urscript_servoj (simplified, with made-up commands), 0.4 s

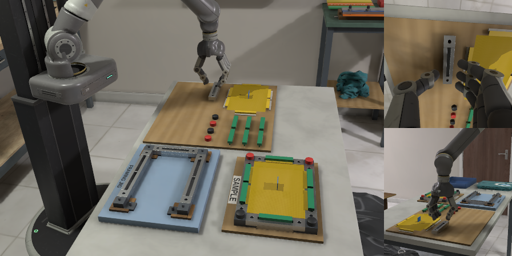R joints -50 35 -4 102 -12 48 18, 448 407 83, 5 1 -100, 96 28 5, 39, tips 0 -32 176, 30 30 179, 0 30 178, -30 30 178. Torso joints 735. Camera 1164 -1023 782, -43 75 -50, 88 48 -5
servoj([-0.8793, 0.6056, -0.0722, 1.7767, -0.2023, 0.8428, 0.3071])
rq_move(189)
set_thumb([0.000, -0.032, 0.176])
set_index([0.030, 0.030, 0.179])
set_middle([0.000, 0.030, 0.178])
set_ring([-0.030, 0.030, 0.178])
set_torso([0.735])

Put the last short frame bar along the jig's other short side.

servoj([-0.9154, 0.6444, -0.0943, 1.7544, -0.1675, 0.8169, 0.3126])
set_index([0.030, 0.031, 0.179])
set_middle([0.000, 0.031, 0.178])
